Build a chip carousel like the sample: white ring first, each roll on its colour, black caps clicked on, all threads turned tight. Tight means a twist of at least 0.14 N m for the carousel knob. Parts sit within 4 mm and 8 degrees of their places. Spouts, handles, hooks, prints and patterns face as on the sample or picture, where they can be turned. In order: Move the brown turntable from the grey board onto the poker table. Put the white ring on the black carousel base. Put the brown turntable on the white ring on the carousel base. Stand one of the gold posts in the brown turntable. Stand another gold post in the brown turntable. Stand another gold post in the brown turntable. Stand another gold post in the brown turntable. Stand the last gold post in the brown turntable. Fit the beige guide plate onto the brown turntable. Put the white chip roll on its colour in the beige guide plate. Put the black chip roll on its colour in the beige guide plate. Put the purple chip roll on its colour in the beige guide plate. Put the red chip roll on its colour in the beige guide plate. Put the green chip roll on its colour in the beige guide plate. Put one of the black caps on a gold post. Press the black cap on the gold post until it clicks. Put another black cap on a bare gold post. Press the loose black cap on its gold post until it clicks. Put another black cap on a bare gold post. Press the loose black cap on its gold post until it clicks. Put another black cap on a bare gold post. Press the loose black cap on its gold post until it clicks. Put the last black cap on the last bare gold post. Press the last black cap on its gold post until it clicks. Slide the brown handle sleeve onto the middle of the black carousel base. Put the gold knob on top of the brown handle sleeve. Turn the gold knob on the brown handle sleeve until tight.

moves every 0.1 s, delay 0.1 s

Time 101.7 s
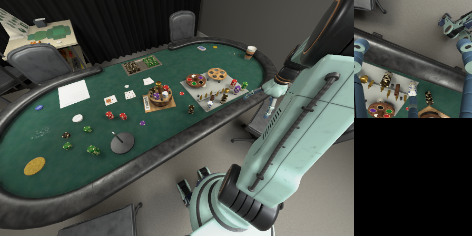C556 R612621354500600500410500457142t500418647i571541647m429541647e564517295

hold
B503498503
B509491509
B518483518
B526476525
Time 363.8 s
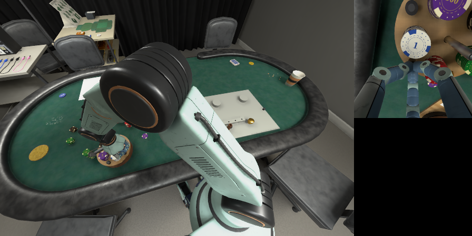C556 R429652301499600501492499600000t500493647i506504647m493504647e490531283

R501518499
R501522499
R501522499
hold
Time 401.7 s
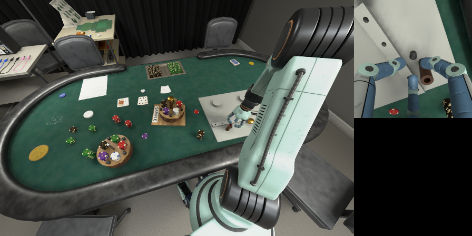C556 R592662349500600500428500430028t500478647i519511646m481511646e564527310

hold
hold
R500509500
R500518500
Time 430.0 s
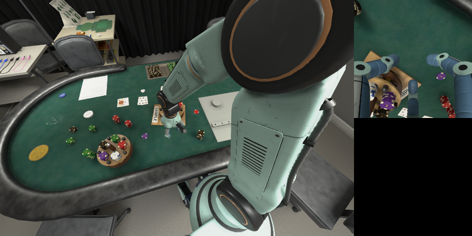C556 R498643327498600501401498484051t500467647i529516647m471517646e530512283

R554503514500502499500
R553504514500502499500
R555505514500502499500
R554504514500502499500
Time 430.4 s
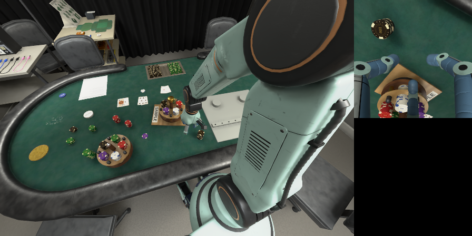C556 R522644333498600500401498487051t500467647i529516647m471517646e536511284

R554504514500502499500
R554504514500502499500
R554504515500503499500
R555505515
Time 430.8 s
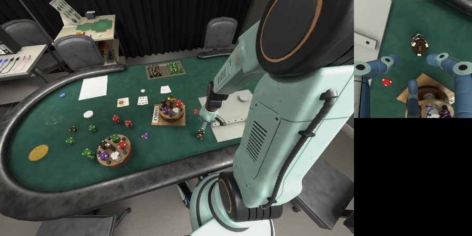C556 R542646338498600500401498490051t500467647i529516647m471517646e540512287

R555505514500502499500
R553505514500502499500
R554504514500502498500
R555504515500503498500
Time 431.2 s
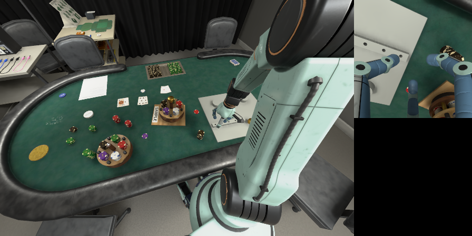C556 R569648344499600500400499494051t500467647i529516647m471517646e550516296

R555505515
R555505514500502499500
R554505514500502499500
R554505514500502499500
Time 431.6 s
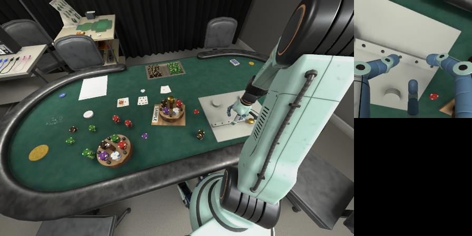C556 R589649349499600500400499497051t500467647i529516647m471517646e558520302

R555505515500502499500
R554505514500503499500
R552506513
R546509512501502499500
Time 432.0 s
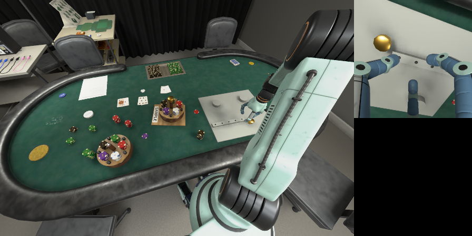C556 R615652356499600499400499500051t500467647i529516647m471517646e574530309

R537512510
R526514507
R515515503
R506512501
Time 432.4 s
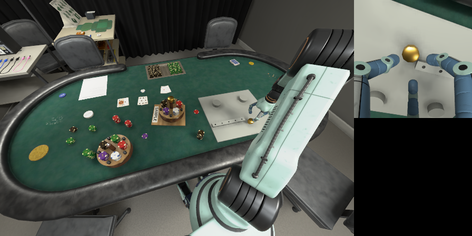C556 R627657359500600500400500501051t500467647i529516647m471517646e583537313

hold
R500501500500500500500
hold
hold
R499509500
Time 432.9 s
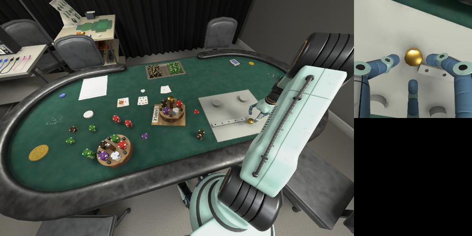C556 R628659359500600500400500501051t500467647i529516647m471517646e583538314

R498518500
R499520500
R500518500
R500516500
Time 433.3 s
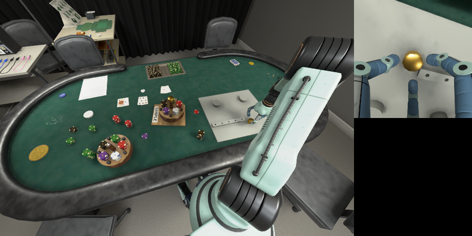C556 R628666359500600500400500501051t500467647i529516647m471517646e585542316

R500513500
R500507500
R500502500
hold
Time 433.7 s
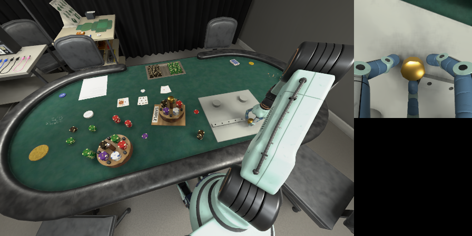C556 R628670359500600500400500501051t500467647i529516647m471517646e586544318

Rt500511500i490495500m510494500
Rt500508498i490494497m509495498
Rt500504500i497498500m502498500
Rt500501500i499499500m501500500
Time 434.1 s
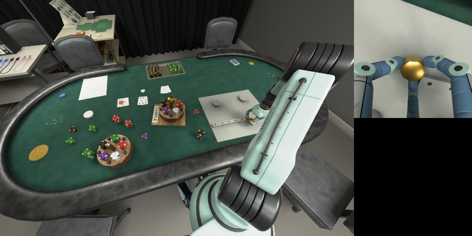C556 R628670359500600500400500501037t500473646i523513646m477513646e586544318

Rt500514495i483491493m516491493
Rt500526488i469482481m531482482
Rt500532482i462478472m537478473
Rm536479473
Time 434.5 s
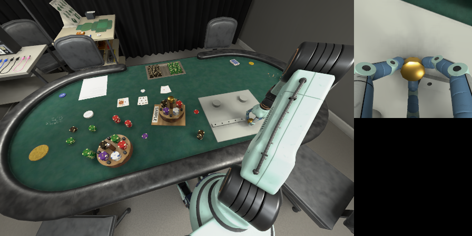C556 R628670359500600500400500501033t500476646i521512646m479512645e586544318

R500496500t500530483i464479473m535480474
R500490500i465479474m534480475
R500484500t500529484
R500478500
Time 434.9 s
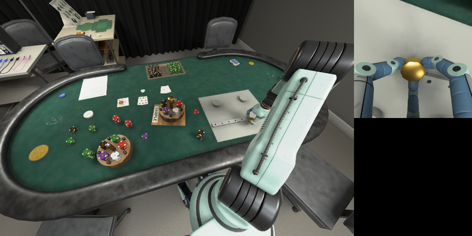C556 R628667359500600500400500501032t500476646i521512646m479513645e585542316

R500478500
R500481500
R500488500
R500495500
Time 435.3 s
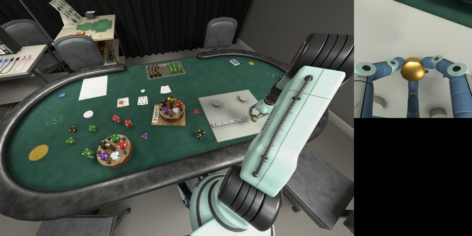C556 R628660359500600500400500501032t500476646i521512646m479513645e583538314

hold
hold
R497488499
R491477498
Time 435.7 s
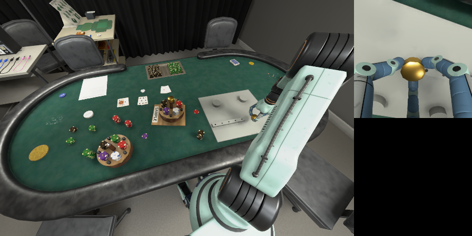C556 R627657358500600500400500501032t500476646i521512646m479513645e582537313

R476473494500495500500
R462476490500489500500
R453482488500485500500
R450490488499483500500
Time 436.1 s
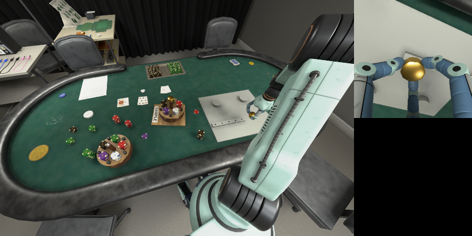C556 R613647355500600501401500488032t500476646i521512646m479512645e571526307

R448493488499481501500
R447494487500481501500
R447494487500481501500
R448494487500481500500
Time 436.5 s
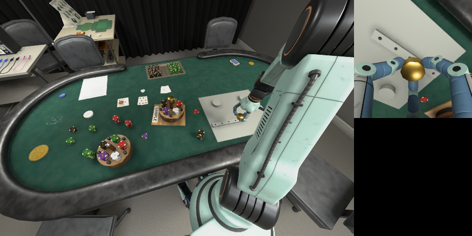C556 R590645350500600500408500460032t500476646i521512646m479512645e558519300

R448494487500481500500
R447494487499481501500
R448494488499482501500
R448494488500482501500
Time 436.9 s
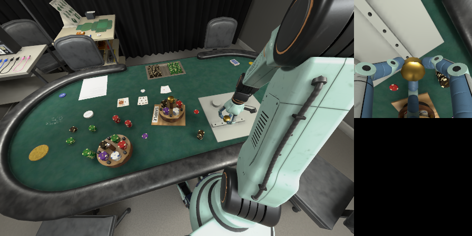C556 R567643344501600500423500437032t500476646i521512646m479512645e548514292

R447494487500481501500i466478474m534479475
R447494487499481501500
R447494487499481501500
R447494487500481501500
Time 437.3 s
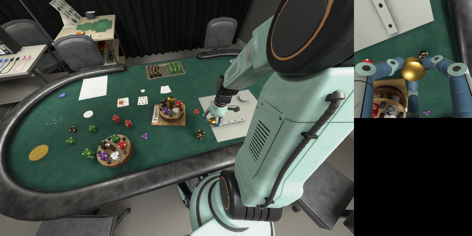C556 R544640338501600500444500417032t500476646i521512646m479512645e541511284

R448494487500482501500
R447494487500482501500
R447494488499481501500
R447494488499481501500
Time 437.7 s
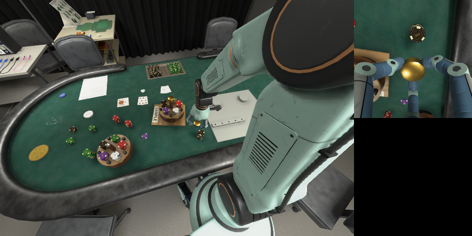C556 R525638333501600500466501406032t500476646i521512646m479512645e538510280

R446494488500481501500
R447494488500482501500
R447494487499482501500
R447494487499482501500
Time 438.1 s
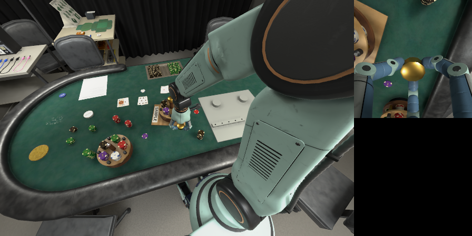C556 R499636327501600500497500400032t500476646i521512646m479512645e532510279

R447494488499481501500
R447495488500481501500
R446495487500481501500
R446495487499482501500
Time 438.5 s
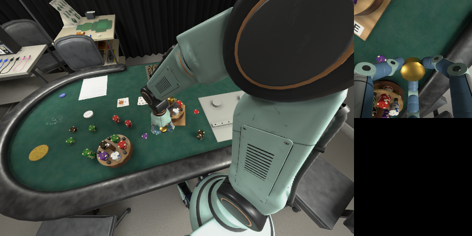C556 R477633322501600500525500403032t500476646i521512646m479512645e525512281

R446494488499481501500
R446494488500481501500
R446495487500481501500
R447495487499482501500
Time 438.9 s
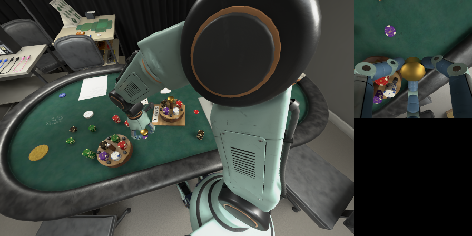C556 R454631316501600500551500414032t500476646i521512646m479512645e514517283

R447494487499482501500
R448495487500481501500
R447495487500481501500
R449495488500482501500
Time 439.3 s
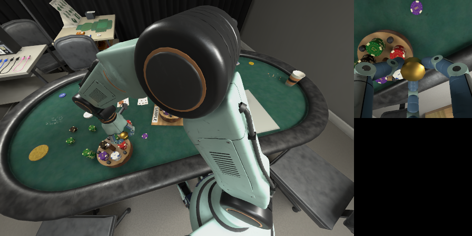C556 R431629311501600500573499432032t500476646i521512646m479512645e500524283

R454497489500485501500
R463499490500489501500
R474501493500494501500
R483503496
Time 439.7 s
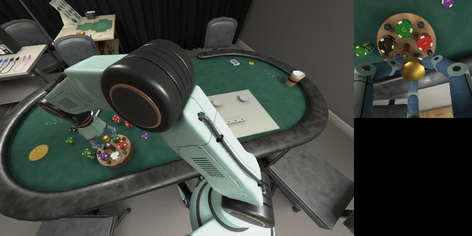C556 R414628307500600500584500445032t500476646i521512646m479512645e490531283

R492502499
hold
hold
hold
